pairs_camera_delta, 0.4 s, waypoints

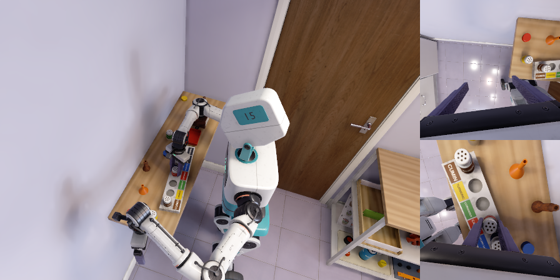R -189 171 1520, -16 71 68, -78 -52 35, 41. L -251 403 1079, -9 65 76, 7 -75 65, 128. Base. Camera 1335, 9 -65 -76

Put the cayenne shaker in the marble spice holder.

R: position x=-1 y=+6 z=+6 rotation rx=+0.0 ry=+0.0 rz=+0.1 grip=+17 | L: position x=+0 y=+0 z=+0
